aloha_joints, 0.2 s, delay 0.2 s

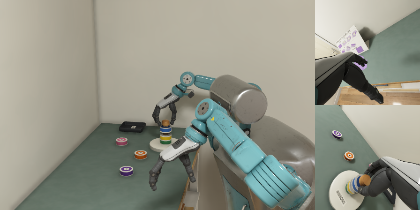R joints 91 146 -61 114 121 -66 -17, 248 -580 118, -1 0 -100, 98 -19 -1, 41, tips 15 19 125, 21 75 126, 4 75 126. L joints 147 44 -81 123 97 -98 80, 453 149 204, 0 0 -100, -100 0 0, 96, tips 15 12 123, 21 -106 124, 4 -106 125. Torso joints 122. Base. Camera 808 1217 773, -27 -92 -29, -96 28 -1
[2.571, 0.771, -1.405, 2.154, 1.695, -1.714, 1.394, 1.00, 0.015, 0.012, 0.123, 0.021, -0.106, 0.124, 0.004, -0.106, 0.125, 1.590, 2.543, -1.062, 1.985, 2.111, -1.149, -0.290, 0.43, 0.015, 0.019, 0.125, 0.021, 0.075, 0.126, 0.004, 0.075, 0.126, 0.122, 0.000, 0.000, 0.000]

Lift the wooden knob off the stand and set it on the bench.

[2.571, 0.771, -1.405, 2.155, 1.694, -1.714, 1.394, 1.00, 0.015, 0.012, 0.123, 0.021, -0.106, 0.124, 0.004, -0.106, 0.125, 1.661, 2.545, -1.003, 2.158, 1.748, -1.210, 0.382, 0.43, 0.015, 0.019, 0.125, 0.021, 0.074, 0.126, 0.004, 0.074, 0.125, 0.123, 0.000, 0.000, 0.000]
